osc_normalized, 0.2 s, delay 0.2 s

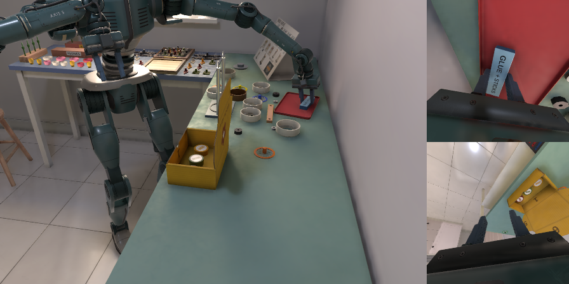R 357 -151 1057, 44 0 -90, 0 100 0, 50. L 425 682 785, 6 22 -97, -90 -41 -15, 34. Base. Camera 1352 -462 1415, -71 48 -51, 57 82 0

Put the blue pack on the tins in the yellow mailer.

[0.000, 0.000, 0.000, 0.000, 0.000, 0.000, 0.10, -0.002, -0.035, 0.290, -0.001, 0.000, 0.004, 0.46, 0.000, 0.000, 0.000]
